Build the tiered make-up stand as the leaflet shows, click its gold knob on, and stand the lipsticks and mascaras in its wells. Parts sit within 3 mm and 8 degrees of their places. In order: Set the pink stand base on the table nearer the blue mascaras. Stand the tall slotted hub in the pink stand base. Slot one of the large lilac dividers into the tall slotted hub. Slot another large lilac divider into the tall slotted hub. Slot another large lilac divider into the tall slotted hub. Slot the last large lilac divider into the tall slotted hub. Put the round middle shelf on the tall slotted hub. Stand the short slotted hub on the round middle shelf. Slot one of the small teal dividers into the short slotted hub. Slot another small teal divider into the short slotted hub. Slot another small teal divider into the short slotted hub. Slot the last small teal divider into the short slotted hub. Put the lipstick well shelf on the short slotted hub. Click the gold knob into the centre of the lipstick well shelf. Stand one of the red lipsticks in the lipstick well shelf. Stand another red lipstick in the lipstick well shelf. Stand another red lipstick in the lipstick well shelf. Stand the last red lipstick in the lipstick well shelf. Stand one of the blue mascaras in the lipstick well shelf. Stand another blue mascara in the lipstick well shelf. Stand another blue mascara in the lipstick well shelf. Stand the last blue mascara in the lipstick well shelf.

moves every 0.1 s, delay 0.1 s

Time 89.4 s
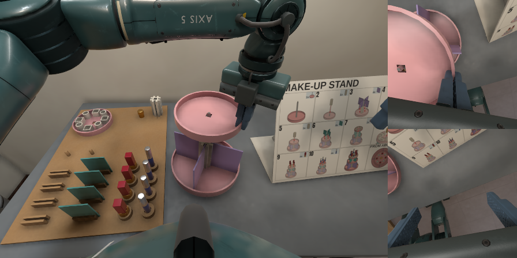C545 R589546297500600500599500484110e634525248 L528569321499600500584501446002e455515307

L500505500
L500505500
L500503500
L500501500
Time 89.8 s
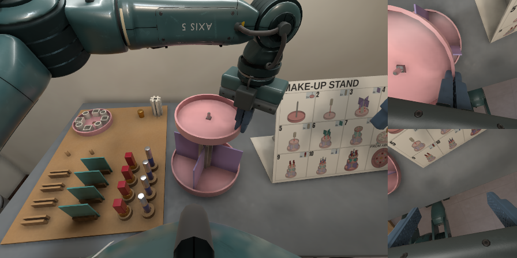C545 R589546297500600500599500484110e634525248 L528571321499600500584501446002e455516308

hold
hold
hold
L500506500
L500514500
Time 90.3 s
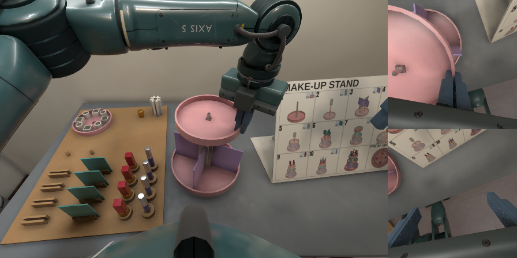C545 R589546297500600500599500484110e634525248 L528572321499600500584501446002e455516308

L500521500e499507502
L500525500e499508502
L500527500
L500527500
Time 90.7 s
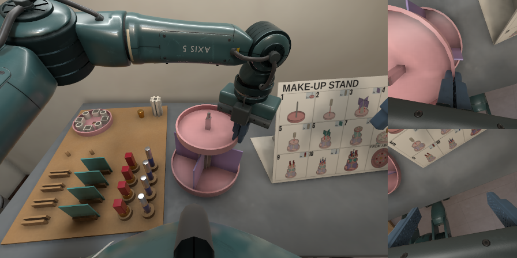C545 R589546297500600500599500484110e634525248 L528581321499600500584501446002e455519309

L500522500
L500516500
L500511500
L500508500
